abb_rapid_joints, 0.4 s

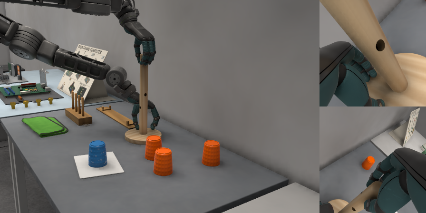R joints 85 8 -88 63 56 -110 126, 640 -77 1096, 4 4 -100, 26 -96 -3, 21, tips 13 29 124, 22 64 125, 3 66 126, -13 59 122. L joints 54 0 -71 39 50 -34 14, 665 -48 833, -3 -10 -99, -88 47 -2, 42, tips 14 -18 124, 21 -76 126, 4 -75 125, -13 -76 122. Torso joints 452. Base. Camera 7 -1094 1262, 55 79 -27, 82 -56 2
T_ROB_R: MoveAbsJ [85.2,7.6,-88.1,63.5,55.6,-109.6,126.4], vmax, fine, tool0;
T_ROB_R: g_MoveTo 20.7;
T_ROB_R: Set_thumb [12.8,29.3,123.6];
T_ROB_R: Set_index [22.0,64.4,125.4];
T_ROB_R: Set_middle [2.7,65.6,125.8];
T_ROB_R: Set_ring [-13.0,59.3,121.9];
T_ROB_L: MoveAbsJ [53.9,0.2,-71.1,39.0,50.3,-34.4,13.8], vmax, fine, tool0;
T_ROB_L: g_MoveTo 42.4;
T_ROB_L: Set_thumb [14.0,-18.1,124.0];
T_ROB_L: Set_index [20.9,-75.8,125.7];
T_ROB_L: Set_middle [4.0,-75.3,125.1];
T_ROB_L: Set_ring [-12.6,-76.3,121.8];
Set_torso [452.3];
Set_base [0.0,0.0,0.0];

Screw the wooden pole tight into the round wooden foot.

T_ROB_R: MoveAbsJ [85.3,7.6,-88.0,63.4,55.8,-109.8,126.4], vmax, fine, tool0;
T_ROB_R: g_MoveTo 6.2;
T_ROB_R: Set_thumb [22.8,57.3,112.6];
T_ROB_R: Set_index [20.1,47.7,119.5];
T_ROB_R: Set_middle [3.8,54.1,121.3];
T_ROB_R: Set_ring [-13.0,59.2,122.0];
T_ROB_L: MoveAbsJ [53.9,3.4,-70.6,44.1,50.0,-38.3,15.4], vmax, fine, tool0;
T_ROB_L: g_MoveTo 75.5;
T_ROB_L: Set_thumb [13.9,-1.9,124.2];
T_ROB_L: Set_index [20.9,-83.8,125.7];
T_ROB_L: Set_middle [2.1,-100.2,126.8];
T_ROB_L: Set_ring [-12.6,-84.3,121.8];
Set_torso [451.3];
